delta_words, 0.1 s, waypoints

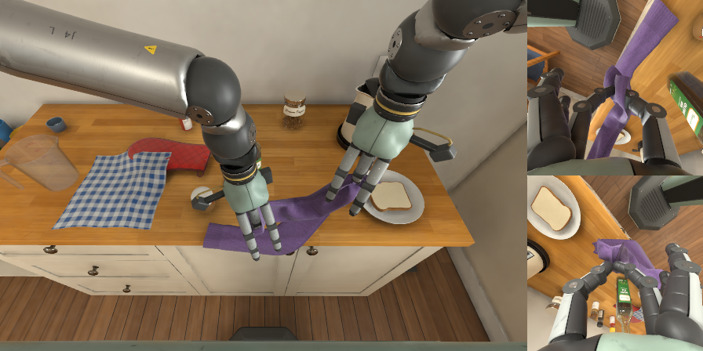R 183 359 283, 0 100 0, -60 0 -80, 0, tips 0 -12 146, 23 78 145, 0 4 147, -23 78 145. L -22 470 247, 12 99 -8, -36 11 93, 0, tips 0 11 146, 23 -78 145, 0 -5 148, -23 -78 145. Base. Head 0 52. Camera 1546, 0 79 61, 100 0 0

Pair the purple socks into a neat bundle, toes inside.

R right 2 down 10 near 1 ccw 5t500520490i500500500m500474484r500500500 L left 8 up 1 near 7 tipaway 1 tipright 1t500481491i500499500m500530482r500500500 B500500500 E500497
